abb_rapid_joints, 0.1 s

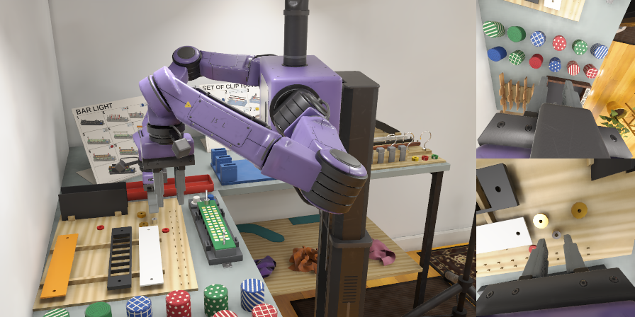R joints 100 18 56 97 -65 -69 -95, 459 -44 886, 0 0 -100, 15 -99 0, 29. L joints 134 99 68 124 -25 -146 8, 354 421 1132, 0 0 -100, -98 -21 0, 28. Torso joints 819. Base. Camera 254 1282 1540, -4 -93 -36, -100 4 -1
T_ROB_R: MoveAbsJ [100.1,18.0,55.9,97.5,-64.8,-68.7,-95.0], vmax, fine, tool0;
T_ROB_R: g_MoveTo 28.9;
T_ROB_L: MoveAbsJ [134.2,99.5,68.4,124.3,-24.5,-145.8,7.9], vmax, fine, tool0;
T_ROB_L: g_MoveTo 28.3;
Set_torso [819.1];
Set_base [0.0,0.0,0.0];

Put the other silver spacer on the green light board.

T_ROB_R: MoveAbsJ [97.0,17.1,54.7,95.1,-67.5,-66.0,-96.6], vmax, fine, tool0;
T_ROB_L: MoveAbsJ [134.2,99.4,68.4,124.2,-24.6,-145.7,7.8], vmax, fine, tool0;
Set_base [0.0,-0.1,0.0];
